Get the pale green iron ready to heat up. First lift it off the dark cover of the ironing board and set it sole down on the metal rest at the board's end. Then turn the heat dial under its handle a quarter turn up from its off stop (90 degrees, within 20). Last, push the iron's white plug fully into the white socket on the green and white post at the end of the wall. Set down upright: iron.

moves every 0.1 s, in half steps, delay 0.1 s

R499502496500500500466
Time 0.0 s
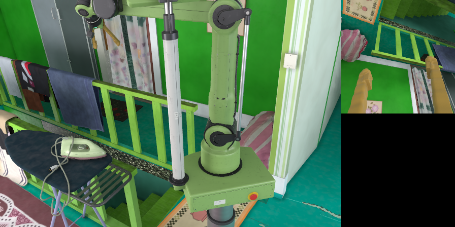C530 R415609614508583556400507504096e541565533

R501516518499506504500
R506536546495514514500
R511550565492520519500
R514556577491524521500
R511564582492526523500
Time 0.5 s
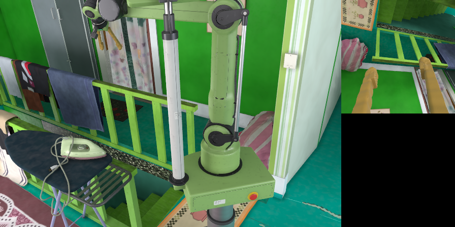C530 R417617627505586551401497516071e541565533

R511568582492526523500
R506570579492526523500
R501574574492528523500
R495582567489528521500
R487588561489528521500
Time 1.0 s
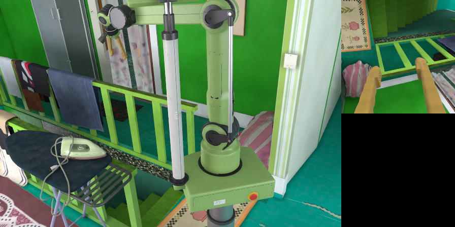C530 R420636650498591542412479542062e536565536

R476592550491528519500
R468596535489528520500
R457600518489530520500
R449598501489530520500
R440594483486530518500
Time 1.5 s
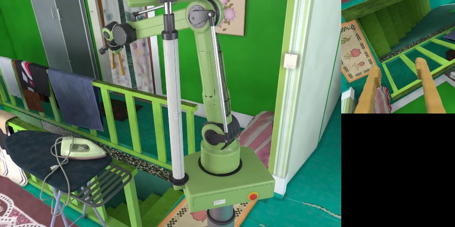C530 R412663661491594534432469567062e523567546

R437588471486528518500
R434582460486528518500
R431576450484530519500
R429572444484530517500
R429570444484530517500
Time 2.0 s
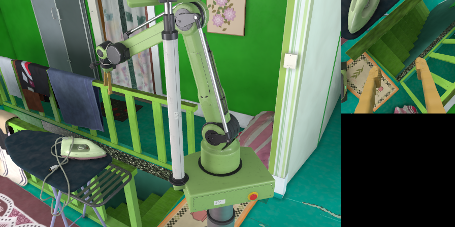C530 R396683653483595526457470585062e510570554

R429570442482530517500
R431570444481530515500
R431570444483530515500
R431570444483530515500
R432572446481530515500
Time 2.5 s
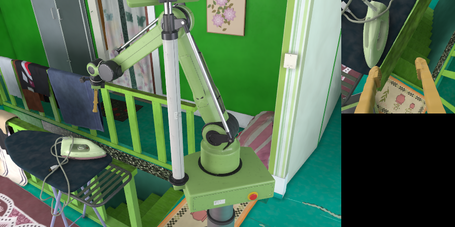C530 R375705636475595517492481598062e496575559

R432574448479530516500
R434576453481528513500
R437578457482528511500
R446576467487520507500
R460568482493508504500
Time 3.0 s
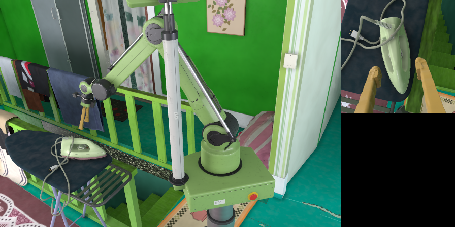C530 R358725623467594509521498598062e479584563

R477544492
R491520496
hold
hold
R498502499
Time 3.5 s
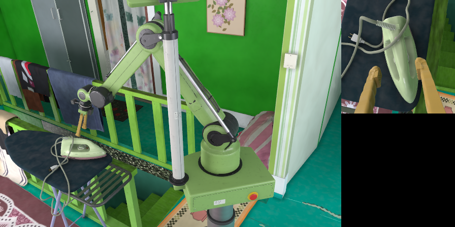C530 R354733622466594508522500597062e472589566

hold
R497502497
R495504495
hold
hold
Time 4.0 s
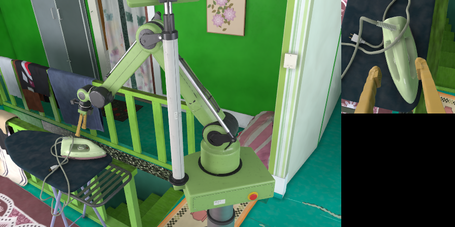C530 R354733622466594508522500598062e472589566

R498506499502500499491
R485528504
R472550510500498500500
R468562513
R472558512
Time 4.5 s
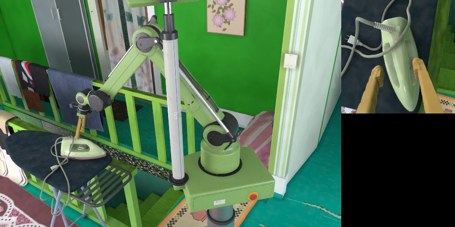C530 R350740623466594508521500598053e467593568

R477550506
R481546505
R482540503
R484536500
R491524498
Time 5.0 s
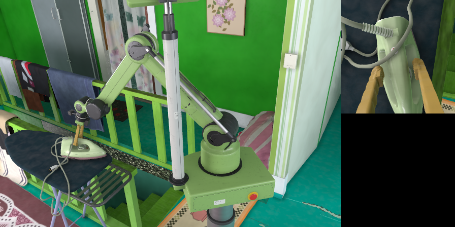C530 R344753625465594508521500598053e458603572

hold
hold
R498502499500500500460
R498502499500500500460
R498502499500500500460
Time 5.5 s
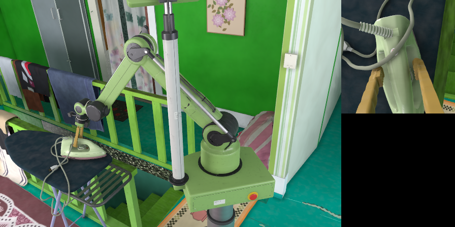C530 R344755626465593508521500598053e456605573

R499502498500500500460
R499504498499500498460
R499504496499500498463
hold
hold
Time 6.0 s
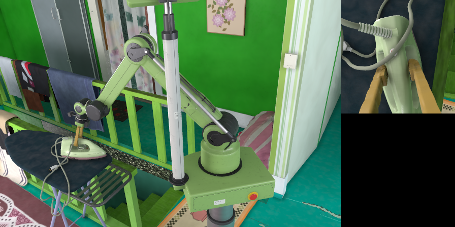C530 R344754626466594507521500598037e456605573

R497500497
R497484497
R499466496
R501458498
R499458498
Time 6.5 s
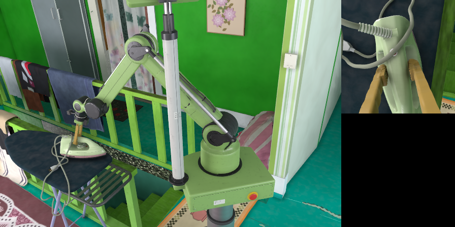C530 R344750625466594507521500598036e458603572

R499474498
hold
R499496498
hold
hold
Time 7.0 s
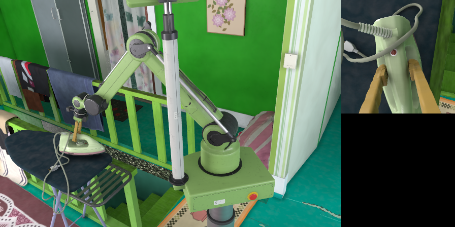C530 R344746625466594507521500598036e460600571

hold
hold
R499498498501500502500
hold
hold
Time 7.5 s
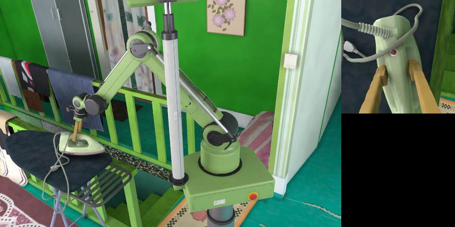C530 R344746626465594507521500598036e460600571

hold
hold
R516482467500488500500
R533470437500476500500
R544470422502470499500
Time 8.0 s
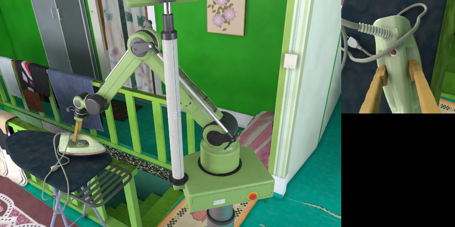C530 R345745623465594506517500599036e462598570

R543482420500466500500
R541494421500462500500
R543496420500462500500
R543498420499464498500
R544500422499464498500
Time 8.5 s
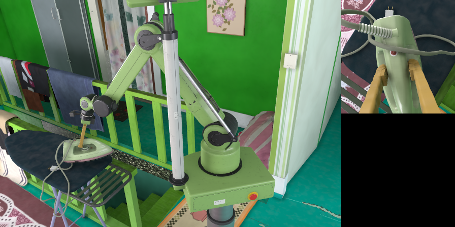C530 R358741600465593494481499598036e470589563

R544498422499462498500
R544498422499462498500
R542498423500462500500
R542498423500462500500
R544498422499462498500
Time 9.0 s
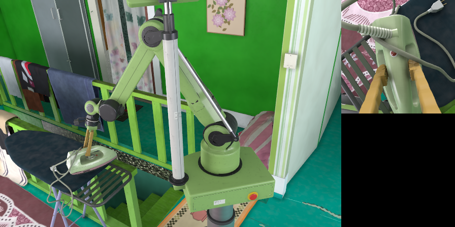C530 R371741579469593482447499585036e475585557

R544498422499462498500
R542500423500464500500
R543504427498466501500
R534516439498470499500
R522532457499478498500
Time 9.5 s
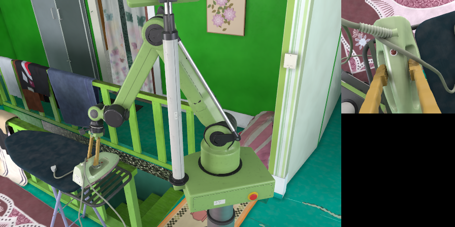C530 R383742559478594473421499562036e479581550

R510544477
R504548493
R500538500
R498526501499498498500
R500518500
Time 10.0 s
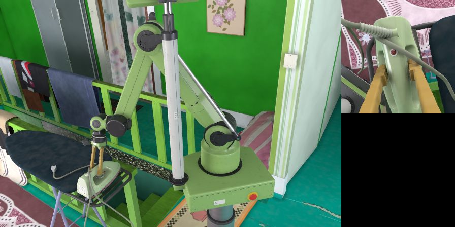C530 R385754554480594471417500556036e470587551

R498522499500500500526
R498514499
hold
hold
hold
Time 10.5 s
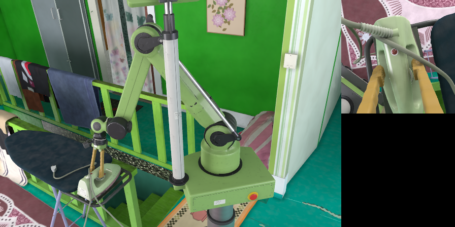C530 R386757554480594471417499556054e467589552

hold
hold
hold
hold
hold
